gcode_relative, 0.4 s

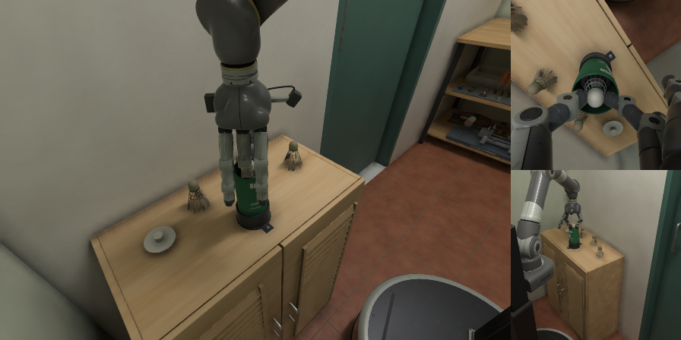R 629 180 176, 0 0 -100, -50 87 0, 20, tips 0 -23 175, 30 98 176, 0 20 178, -30 98 176. Camera 375 523 515, 43 -63 -65, -85 -53 -6

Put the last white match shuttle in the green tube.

G91 G1 X0.5 Y-0.3 Z-1.2 A0.0 B0.0 C0.0 S18.6
M100 (thumb) 0.0 -9.8 2.7
M100 (middle) 0.0 15.0 4.8
